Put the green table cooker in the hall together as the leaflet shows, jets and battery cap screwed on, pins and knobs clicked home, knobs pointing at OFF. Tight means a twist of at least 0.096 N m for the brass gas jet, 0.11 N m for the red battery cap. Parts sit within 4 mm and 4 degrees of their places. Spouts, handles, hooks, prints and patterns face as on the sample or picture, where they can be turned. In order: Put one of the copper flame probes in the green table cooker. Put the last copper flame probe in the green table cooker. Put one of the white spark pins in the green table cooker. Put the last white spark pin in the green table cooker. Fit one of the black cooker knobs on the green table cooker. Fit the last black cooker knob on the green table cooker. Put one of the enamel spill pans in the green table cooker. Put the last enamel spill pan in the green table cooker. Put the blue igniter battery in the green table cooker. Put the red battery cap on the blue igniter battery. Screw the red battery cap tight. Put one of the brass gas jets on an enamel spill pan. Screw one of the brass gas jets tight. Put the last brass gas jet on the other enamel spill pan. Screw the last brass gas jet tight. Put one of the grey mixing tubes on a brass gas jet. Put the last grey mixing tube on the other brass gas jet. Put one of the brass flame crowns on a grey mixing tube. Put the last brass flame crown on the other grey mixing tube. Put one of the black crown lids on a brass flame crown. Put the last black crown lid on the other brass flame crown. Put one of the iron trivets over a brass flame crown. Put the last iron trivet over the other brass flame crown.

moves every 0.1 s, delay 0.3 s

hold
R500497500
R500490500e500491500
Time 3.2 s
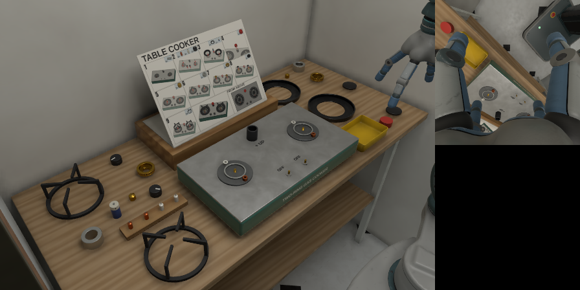C540 R625635464500600500424500435161t500407658i593500658m500593658r407500658e628579393

R500484500e500482500
R500481500e501479500
R500487500e500486500
hold
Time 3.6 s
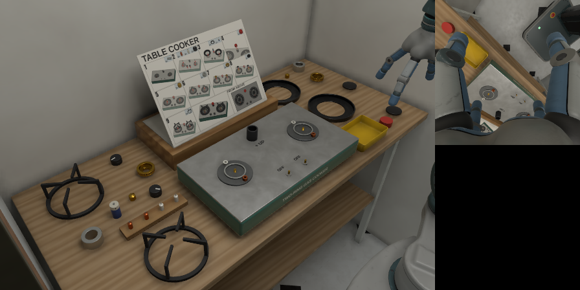C540 R625632464500600500424500435161t500407658i593500658m500593658r407500658e627577393

hold
hold
hold
R489503497t500503500i497500500m500497500r503500500
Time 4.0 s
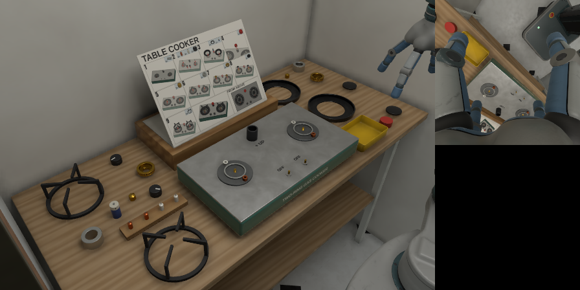C540 R625628464500600500424500435161t500407658i593500658m500593658r407500658e628571393

R476507494500501500500t500512500i488500500m500488500r512500500
R461512490500502500500
R451516487500502499500t500511500i489500500m500489500r511500500
R445519485500502499500t500511499i490500499m500490499r510500499e491500493
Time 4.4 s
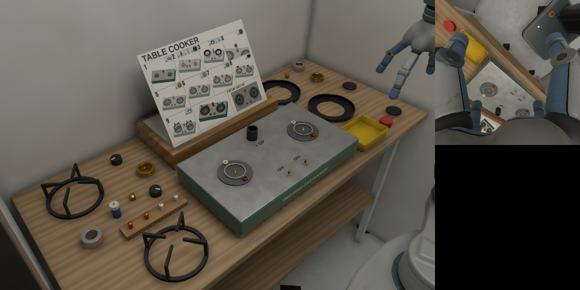C540 R622629463499600500424500435161t500409658i592500658m500592658r408500658e627572393

R443519484500502500500t500511500i489500500m500489500r511500500
R443519484500502500500t500511500i489500500m500489500r511500500
R441520484500502500500t500512500i489500500m500489500r511500500
R440520485500503501500t500512500i489500500m500489500r511500500
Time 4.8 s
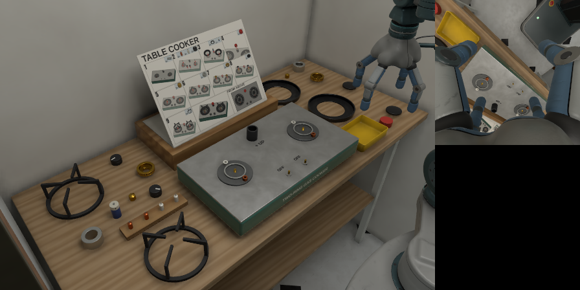C540 R602636458500600500422500438133t500425658i577500658m500577658r423500658e623571389

R442519485500503501500t500511500i489500500m500489500r511500500
R443519485500502501500t500512500i489500500m500489500r511500500
R442520484500502501500t500512500i489500500m500489500r511500500
R442520484500502501500t500512500i488500500m500488500r512500500
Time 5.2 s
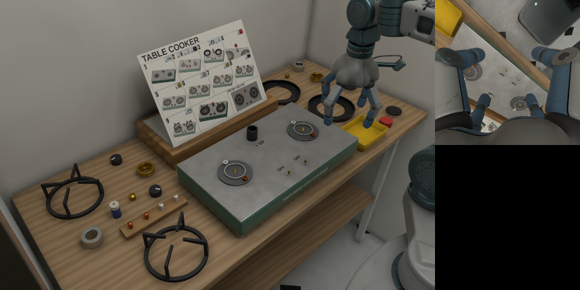C540 R578644452500600500419500441106t500439658i564500658m500564658r436500658e617571391

R442520484500502500500t500512500i488500500m500488500r512500500
R441519485500502500500t500512500i488500500m500488500r512500500
R441519485500503501500t500513500i487500500m500487500r513500500
R442519485t500513500i487500500m500487500r513500500
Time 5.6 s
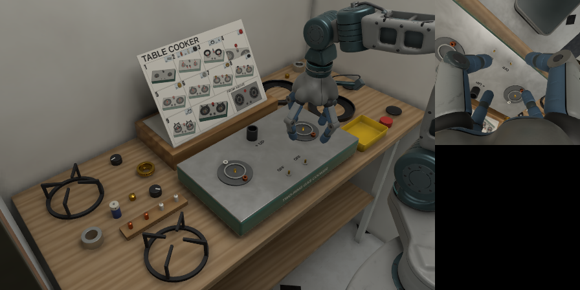C540 R554652445501600500418500443079t500453658i551500658m500551658r449500658e606571395

R443519484500502501500t500513500i487500500m500487500r513500500
R442520484500502501500t500508500i487500500m500487500r513500500
R442520485500503501500t500506500i487500500m500487500r513500500
R443520485t500506498i491500497m500491497r509500497
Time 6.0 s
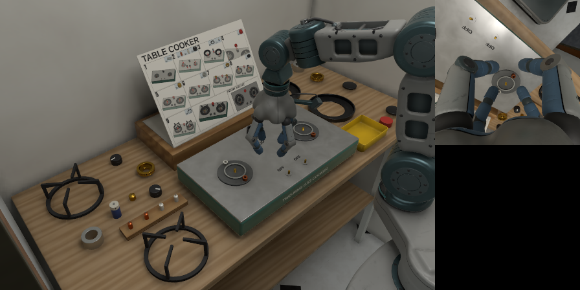C540 R532659440501600500416500446052t500467658i538500658m500538658r462500658e588573401

R442519485500502501500t500520491i474500486m500474486r526500486
R442519485501503501500t500506497i490500496m500490496r510500496
R442520485501503501500t500510495i481500491m500481491r519500491
R442520485500502500500t500490505i510500507m500510507r490500507
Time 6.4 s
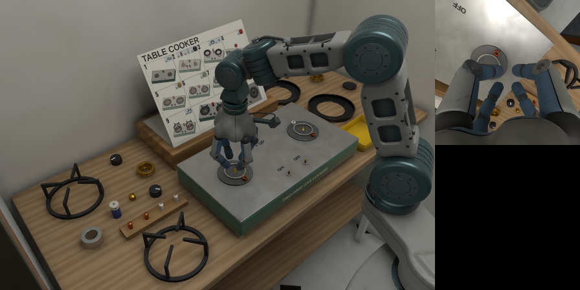C540 R505669433501600499414500449025t500479657i523500657m500523657r477500657e568577403

R442519485500502500500
R442519485501503501500i511500505r489500505
R443519485
R444519486500502501500
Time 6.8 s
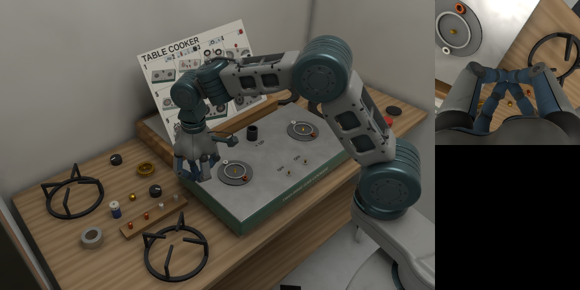C540 R480677426501600499412501452011t500484655i514500654m500514654r486500654e546586403

R448518487500502501500m500501500
R459514490500502501500
R472509493
R486504498501501501500
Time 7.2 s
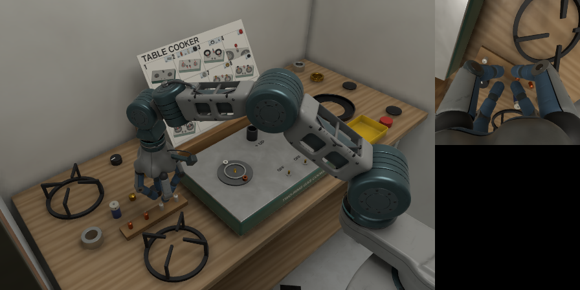C540 R460684421501600500411501455024t500479657i522500657m500521658r478500657e525600399

hold
hold
hold
hold
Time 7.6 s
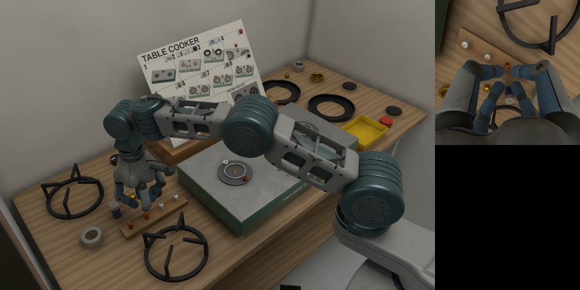C540 R447689417501600500410501457024t500478657i522500657m500522658r478500657e514612396

R500508501
R500516501
R500524501
R500526500
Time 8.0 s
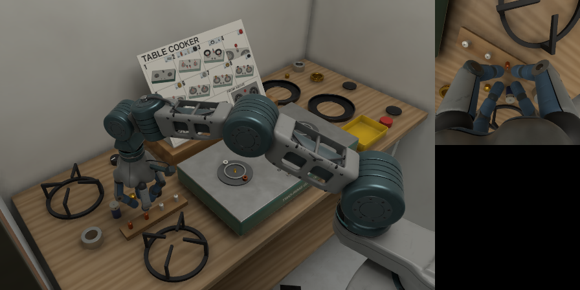C540 R447689417500600500410500457024t500478657i522500657m500522658r478500657e514612396

R501524500
R500518500
R500510500
hold
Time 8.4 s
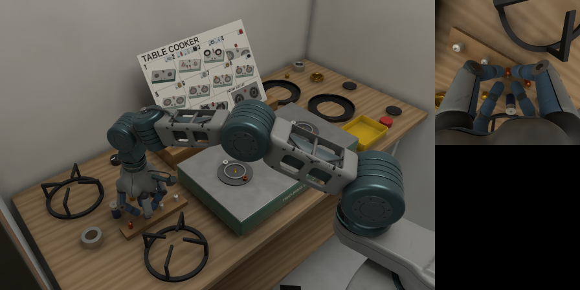C540 R447699418500600500410500457024t500478657i522500657m500522658r478500657e513616396

hold
hold
hold
Rt500510500i489500500m500495500r511500500
hold
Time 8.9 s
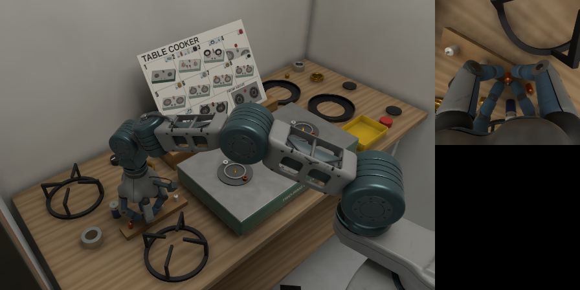C540 R447702418500600500410500457024t500478657i522500657m500522658r478500657e513618396

Rt500505500i495500500m500495500r505500500
Rt500503500i496500500m500494500r504500500
Rt500501500i500500499m500495500r500500499
Rt500506497i491500496m500492496r509500496
Rt500515491i477500486m500479486r523500486
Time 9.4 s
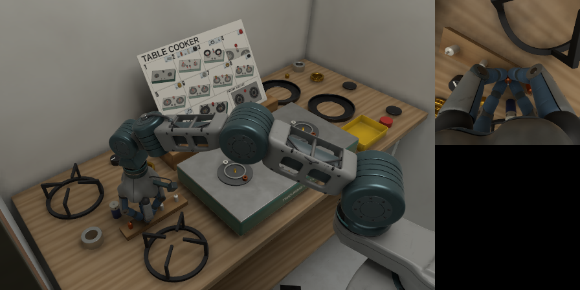C540 R447702418500600500410500457012t500486658i515500658m500517658r485500658e513617396

Rt500521486i468500478m500470478r532500478
R500499500t500519488i471500480m500472481r529500480
R500498500i471500480m500472481r529500480
R500491500t500520488i469500478m500470479r531500478
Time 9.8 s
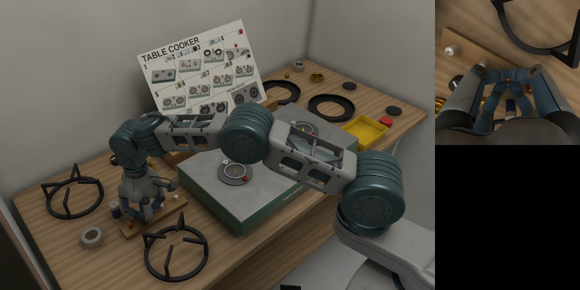C540 R447702418500600500410500457007t500488657i513500657m500514657r487500657e513617396

R500480500t500520487i468500477m500469478r532500477e504496502
R503465502e508487502
R508451505
R518445510
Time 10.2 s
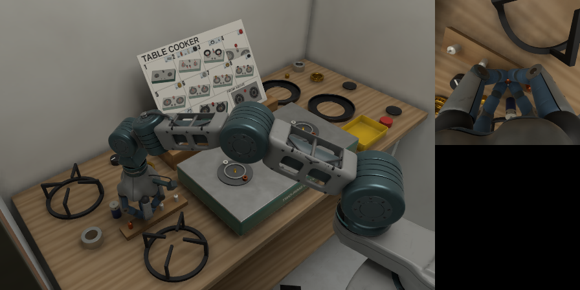C540 R446700418500600500410500457006t500489656i512500657m500514657r488500657e513617396

R532449517
R545460525
R553472530
R556484531
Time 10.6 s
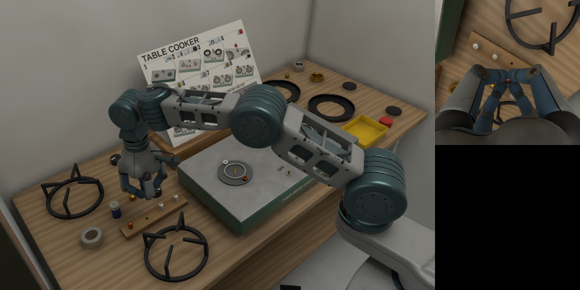C540 R451680420500600501410500457006t500489656i512500657m500514657r488500657e518608397

R558493533
R559498533
R559500533
R559500532
